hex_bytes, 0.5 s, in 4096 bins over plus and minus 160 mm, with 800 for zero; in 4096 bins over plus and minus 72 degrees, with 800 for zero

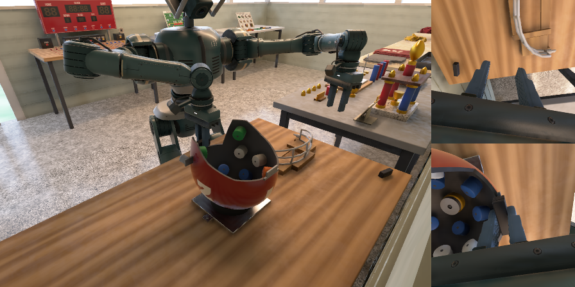R -41 391 665, 0 100 -1, -70 0 71, 15. L 416 320 795, 0 100 -1, -36 1 93, 40. Base. Camera 556, 0 51 86, 100 0 0

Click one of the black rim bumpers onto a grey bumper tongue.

7FD7FC8C8800800800FFF800800800800800800A29800800800
